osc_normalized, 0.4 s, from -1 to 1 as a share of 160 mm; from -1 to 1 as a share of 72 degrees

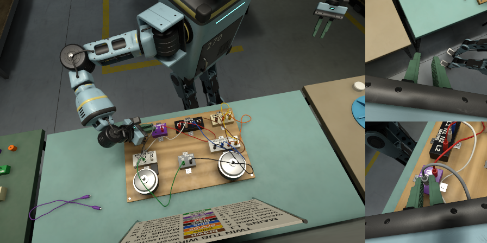R 119 -472 87, 6 76 -65, 100 -7 1, 12. L 378 343 230, 21 -53 -82, -93 -36 -1, 23. Base. Camera 545 -642 916, -37 30 -88, 70 71 -5

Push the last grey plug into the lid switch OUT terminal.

[0.010, 0.002, -0.153, 0.000, 0.000, 0.000, 0.99, 0.000, 0.000, 0.000, 0.000, 0.000, 0.000, 0.59, 0.000, 0.000, 0.000]
